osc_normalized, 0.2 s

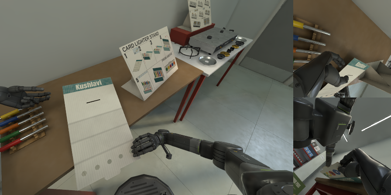R 277 -13 -29, -24 97 7, -25 -13 96, 0, tips 16 43 124, 21 54 125, 4 53 124, -12 52 122, -28 50 109. L 559 342 132, 9 -99 -13, -31 -16 94, 37, tips 15 -21 125, 23 -73 125, 6 -73 125, -10 -40 66, -22 -39 60. Base. Camera 137 -16 491, 64 -16 -75, -21 -98 3

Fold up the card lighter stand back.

[0.000, 0.000, 0.000, 0.000, 0.000, 0.000, 1.00, 0.000, 0.000, 0.000, 0.000, 0.000, 0.000, 0.000, 0.000, 0.000, 0.000, 0.000, 0.000, 0.000, 0.000, 0.000, 0.026, 0.009, 0.000, -0.016, 0.019, 0.034, 0.22, 0.000, 0.000, 0.000, 0.000, 0.000, 0.000, 0.000, 0.000, 0.000, 0.000, 0.000, 0.000, 0.000, 0.000, 0.000, 0.000, 0.000, 0.000]
